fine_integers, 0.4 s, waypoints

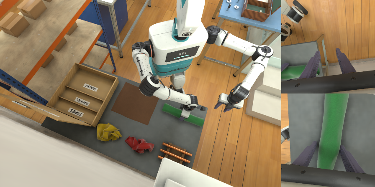R 429 -29 822, 0 0 -100, 78 -63 0, 74. L 478 204 908, 0 0 -100, 61 79 0, 50. Base. Camera 691 -392 1983, -40 9 -91, 26 97 -2
42889,-2948,82224,-28348,-13463,9,7362,47815,20355,90767,-10141,-29729,5,5049,0,0,0

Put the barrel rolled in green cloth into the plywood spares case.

42920,-2925,82072,-28345,-13474,-16,3362,47808,20287,90850,-10142,-29728,6,5048,0,-1,0
